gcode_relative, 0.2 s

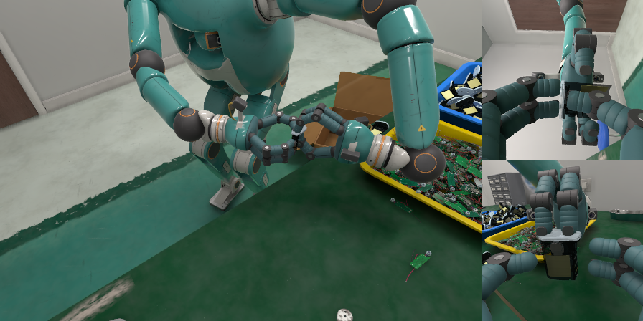R 411 437 127, -27 96 -2, 96 27 -1, 46, tips 0 -32 129, 12 31 130, -12 31 131. L 407 429 147, 9 -99 7, 4 -6 -100, 1, tips 0 10 129, 12 -8 130, -12 -8 130. Camera 889 628 545, -60 -42 -68, -51 86 -8

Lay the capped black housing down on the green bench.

T1 G91 G1 X3.6 Y-12.7 Z0.1 A0.0 B0.0 C0.0 S46.0
T2 G91 G1 X1.3 Y0.4 Z-2.3 A1.4 B0.3 C0.0 S0.0
